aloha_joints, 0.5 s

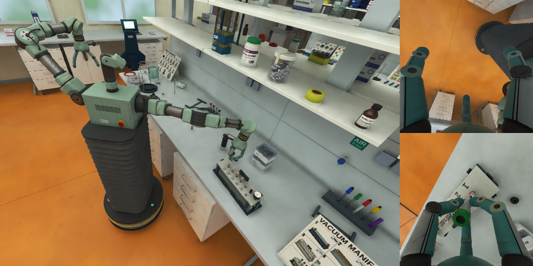R joints 67 125 -94 49 -110 117 106, -136 -764 1089, -15 20 -97, 71 -66 -25, 13, tips 0 -14 146, 13 7 146, -13 7 146. L joints -1 140 26 105 -74 115 -98, 319 319 1367, 0 0 -100, 0 -100 0, 142, tips 0 82 147, 71 -41 147, -71 -41 147. Torso joints 449. Base. Camera -915 -541 1903, 77 -1 -64, 8 -99 11
[-0.010, 2.437, 0.455, 1.839, -1.288, 2.001, -1.713, 1.00, 0.000, 0.082, 0.147, 0.071, -0.041, 0.147, -0.071, -0.041, 0.147, 1.161, 2.178, -1.640, 0.849, -1.916, 2.038, 1.852, 0.09, 0.000, -0.014, 0.146, 0.013, 0.007, 0.146, -0.013, 0.007, 0.146, 0.449, 0.000, 0.000, 0.000]

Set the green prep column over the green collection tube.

[-0.010, 2.437, 0.455, 1.840, -1.288, 2.001, -1.713, 1.00, 0.000, 0.082, 0.147, 0.071, -0.041, 0.147, -0.071, -0.041, 0.147, 1.171, 2.180, -1.646, 0.861, -1.919, 2.028, 1.865, 0.00, 0.000, -0.006, 0.142, 0.002, 0.001, 0.139, -0.002, 0.002, 0.140, 0.449, 0.000, 0.000, 0.000]
